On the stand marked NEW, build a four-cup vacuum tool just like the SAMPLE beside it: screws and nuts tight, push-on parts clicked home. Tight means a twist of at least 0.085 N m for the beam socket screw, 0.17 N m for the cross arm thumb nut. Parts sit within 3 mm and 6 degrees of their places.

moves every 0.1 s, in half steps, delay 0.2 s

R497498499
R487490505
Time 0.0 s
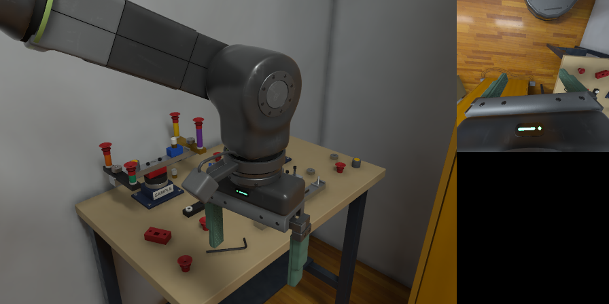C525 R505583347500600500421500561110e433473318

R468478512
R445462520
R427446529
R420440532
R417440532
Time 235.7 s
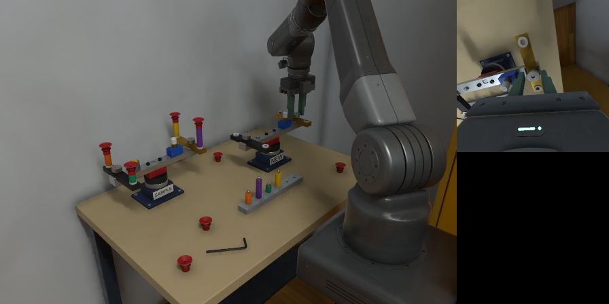C525 R555609547500600500581500559034e555496472

R500498497500390500500
R500498497500390500500
R500498497500390500500
R500498497500392500500
R500498497500392500500
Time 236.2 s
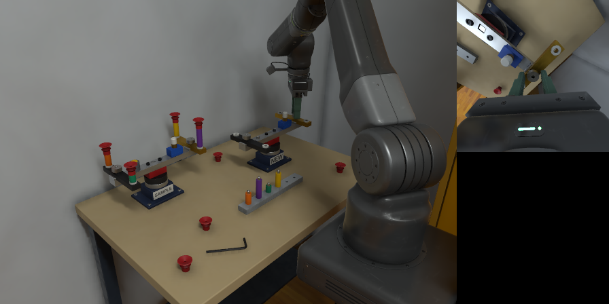C525 R555609547500600500492500600034e555496472

R500498497500390500500
R500498497500390500500
R499498498500390500500
R499498498500390500500
R499498496500390500500
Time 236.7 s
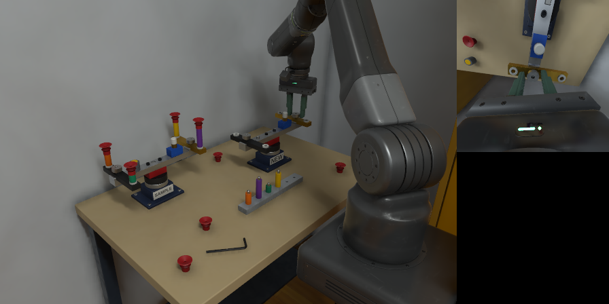C525 R555609547500600500411500545034e555496472

R499498496500392500500
R500498497500392500500
R500498497500390500500
R500498497502390499500
R500496497502390499500
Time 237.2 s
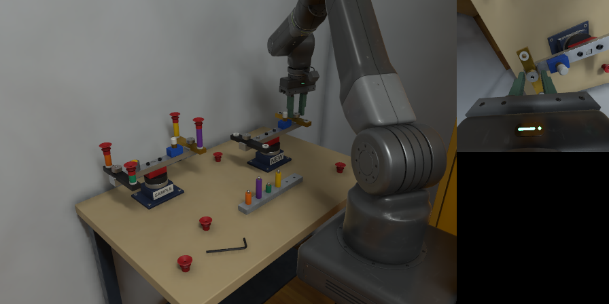C525 R555609547500600500415500447034e555496472

R499496498500390500500
R499498498500392500500
R500500497500392500500
R500498497502390499500
R500498497502390499500
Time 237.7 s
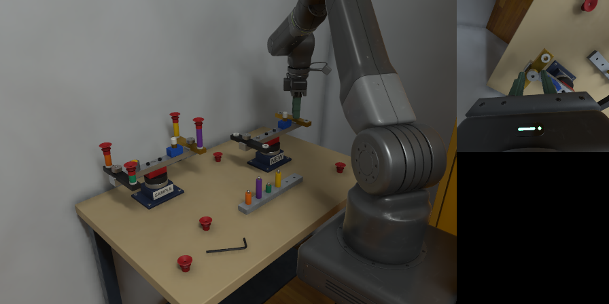C525 R555609547500600500501500400034e555496472

R500498497500390500500
R500498497500390500500
R500498497500390500500
R499498498500398500500
R499498498500436500500
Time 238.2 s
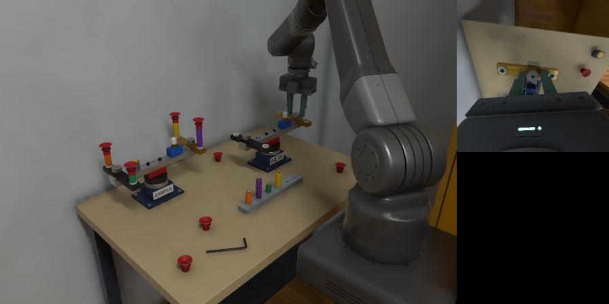C525 R555609547500600500587500450034e555496472

hold
hold
R500498497502500499466
hold
hold
